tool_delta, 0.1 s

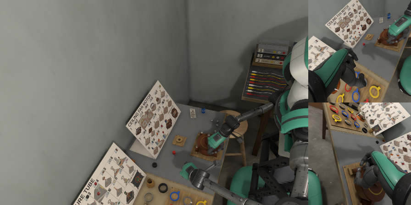R 198 1183 746, 1 100 -2, -93 0 -37, 12, tips 18 28 106, 18 66 107, 7 43 73, -10 41 64, -21 39 59. L 54 1047 539, 16 98 9, 52 -1 -85, 31, tips 16 -15 107, 16 -78 108, 6 -44 75, -10 -40 66, -22 -39 59. Base. Camera 1235, -9 70 71, 99 13 0

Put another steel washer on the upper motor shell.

R501494486500500500501t500500500i500501500m500500500r500500501l500500500 L500500500500500500501t500500501i500500501m499500500r500500500l500500500 B500500500
